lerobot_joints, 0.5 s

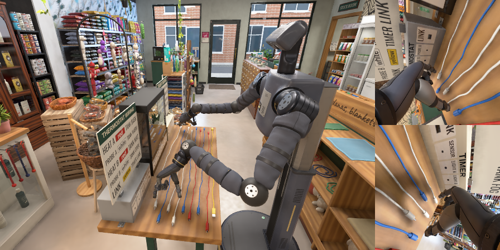R joints 22 43 -29 98 4 -80 12, 547 -425 922, -10 -62 -78, 99 0 -12, 66, tips 15 -10 124, 15 100 125, 6 43 74, -10 40 66, -21 39 59. L joints 28 32 -40 100 -3 -93 19, 545 306 920, -10 61 -79, -99 0 13, 66, tips 15 9 124, 15 -100 124, 6 -43 75, -10 -40 66, -21 -39 60. Torso joints 798. Base. Camera 388 901 1526, 10 -91 -41, -99 -11 0
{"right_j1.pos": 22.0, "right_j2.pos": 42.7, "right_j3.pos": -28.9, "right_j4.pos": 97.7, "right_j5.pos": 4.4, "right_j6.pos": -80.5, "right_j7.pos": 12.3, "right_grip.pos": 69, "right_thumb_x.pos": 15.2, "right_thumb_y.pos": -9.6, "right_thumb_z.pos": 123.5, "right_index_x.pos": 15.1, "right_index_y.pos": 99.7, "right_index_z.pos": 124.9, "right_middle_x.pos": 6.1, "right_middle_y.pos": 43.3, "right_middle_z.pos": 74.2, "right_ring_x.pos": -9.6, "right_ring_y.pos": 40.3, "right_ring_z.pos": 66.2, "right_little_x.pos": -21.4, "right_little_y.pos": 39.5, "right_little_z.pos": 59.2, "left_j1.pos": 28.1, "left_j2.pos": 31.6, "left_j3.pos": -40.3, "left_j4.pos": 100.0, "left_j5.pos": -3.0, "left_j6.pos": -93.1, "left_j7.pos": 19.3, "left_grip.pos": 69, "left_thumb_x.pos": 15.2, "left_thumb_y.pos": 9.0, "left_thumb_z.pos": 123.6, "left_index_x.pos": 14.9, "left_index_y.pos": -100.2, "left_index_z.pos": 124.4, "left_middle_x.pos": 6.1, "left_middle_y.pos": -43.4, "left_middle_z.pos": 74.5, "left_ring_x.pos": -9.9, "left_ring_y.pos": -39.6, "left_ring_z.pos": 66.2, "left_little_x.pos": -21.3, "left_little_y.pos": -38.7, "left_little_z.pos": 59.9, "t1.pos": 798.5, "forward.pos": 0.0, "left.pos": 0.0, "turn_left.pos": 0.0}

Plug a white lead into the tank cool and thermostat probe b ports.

{"right_j1.pos": 22.1, "right_j2.pos": 42.3, "right_j3.pos": -28.7, "right_j4.pos": 95.8, "right_j5.pos": 3.3, "right_j6.pos": -78.0, "right_j7.pos": 13.1, "right_grip.pos": 31, "right_thumb_x.pos": 15.3, "right_thumb_y.pos": 15.8, "right_thumb_z.pos": 107.4, "right_index_x.pos": 16.4, "right_index_y.pos": 73.2, "right_index_z.pos": 107.9, "right_middle_x.pos": 6.1, "right_middle_y.pos": 43.3, "right_middle_z.pos": 74.1, "right_ring_x.pos": -9.5, "right_ring_y.pos": 40.4, "right_ring_z.pos": 65.9, "right_little_x.pos": -21.0, "right_little_y.pos": 38.7, "right_little_z.pos": 59.6, "left_j1.pos": 28.3, "left_j2.pos": 31.2, "left_j3.pos": -40.1, "left_j4.pos": 98.1, "left_j5.pos": -4.4, "left_j6.pos": -91.4, "left_j7.pos": 20.8, "left_grip.pos": 30, "left_thumb_x.pos": 15.3, "left_thumb_y.pos": -16.0, "left_thumb_z.pos": 106.6, "left_index_x.pos": 16.3, "left_index_y.pos": -72.3, "left_index_z.pos": 107.8, "left_middle_x.pos": 6.0, "left_middle_y.pos": -43.2, "left_middle_z.pos": 74.0, "left_ring_x.pos": -9.9, "left_ring_y.pos": -39.7, "left_ring_z.pos": 66.0, "left_little_x.pos": -21.4, "left_little_y.pos": -38.6, "left_little_z.pos": 60.2, "t1.pos": 798.5, "forward.pos": -0.2, "left.pos": 0.0, "turn_left.pos": 0.0}
